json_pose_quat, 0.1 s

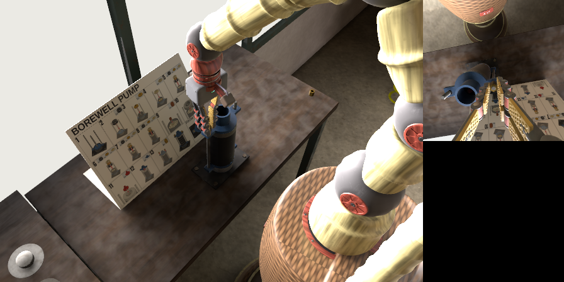R 443 -55 264, 0 0 -100, 30 95 0, 16. Base. Camera 82 470 1060, 33 -49 -81, -84 -55 -1
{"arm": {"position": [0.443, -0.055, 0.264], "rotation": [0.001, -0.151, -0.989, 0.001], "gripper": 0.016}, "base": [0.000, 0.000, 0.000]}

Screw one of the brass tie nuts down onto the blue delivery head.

{"arm": {"position": [0.444, -0.055, 0.264], "rotation": [-0.001, -0.394, -0.919, -0.002], "gripper": 0.000}}
